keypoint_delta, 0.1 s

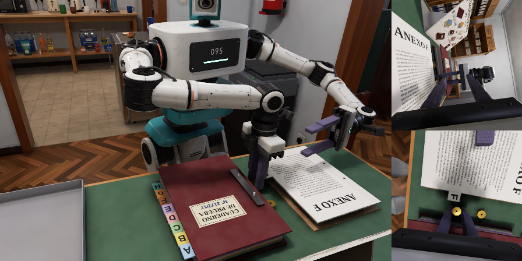R 183 510 638, 0 100 0, 39 0 -92, 26. L 328 397 679, -85 5 -52, -4 -100 -2, 64. Base. Camera 536, 1 48 88, 100 -2 0

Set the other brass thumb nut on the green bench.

R500510500496500516504500484 L500500500 B500500500
